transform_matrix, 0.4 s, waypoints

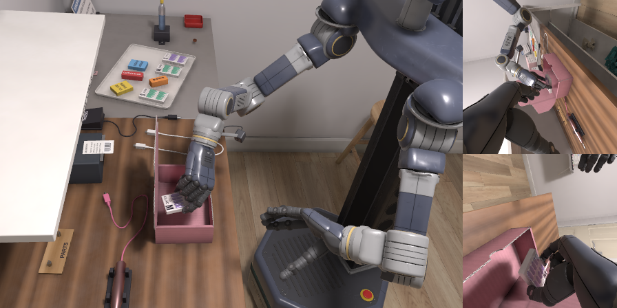R 594 89 91, 57 0 -82, -1 100 0, 30, tips 14 16 124, 15 76 125, 6 45 63, -10 42 56, -22 42 51. L 476 332 184, 83 -15 -53, 17 99 0, 96, tips 15 12 123, 21 -106 124, 4 -106 125, -13 -107 122, -28 -104 102. Base. Camera 802 763 904, -31 -66 -68, -94 34 10
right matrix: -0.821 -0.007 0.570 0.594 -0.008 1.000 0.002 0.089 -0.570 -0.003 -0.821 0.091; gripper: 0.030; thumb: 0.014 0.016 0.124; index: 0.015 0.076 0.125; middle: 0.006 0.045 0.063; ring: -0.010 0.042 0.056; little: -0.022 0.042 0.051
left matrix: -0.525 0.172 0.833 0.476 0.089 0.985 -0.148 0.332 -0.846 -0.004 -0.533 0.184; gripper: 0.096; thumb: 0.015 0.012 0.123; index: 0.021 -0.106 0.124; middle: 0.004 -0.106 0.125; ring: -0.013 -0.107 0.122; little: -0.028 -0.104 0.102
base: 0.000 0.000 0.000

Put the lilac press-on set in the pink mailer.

right matrix: -0.821 -0.007 0.570 0.594 -0.008 1.000 0.001 0.091 -0.570 -0.003 -0.821 0.042; gripper: 0.015; thumb: 0.015 0.028 0.123; index: 0.016 0.063 0.123; ring: -0.011 0.042 0.057; little: -0.022 0.042 0.050
left matrix: -0.526 0.172 0.833 0.476 0.090 0.985 -0.147 0.332 -0.846 -0.002 -0.533 0.184
